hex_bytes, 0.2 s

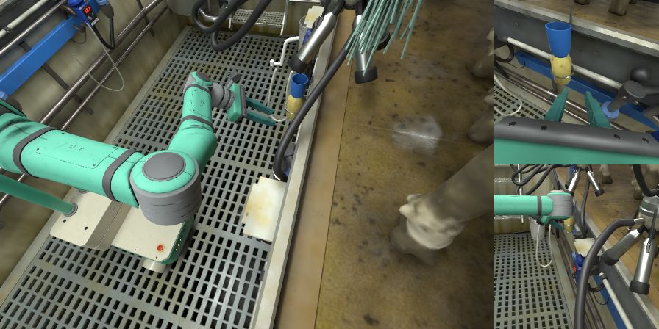R 38 635 531, 79 61 6, 7 0 -100, 42. Camera 1571, -6 88 47, 100 7 0

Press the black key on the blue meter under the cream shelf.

680A3E73D77B83A85EC95
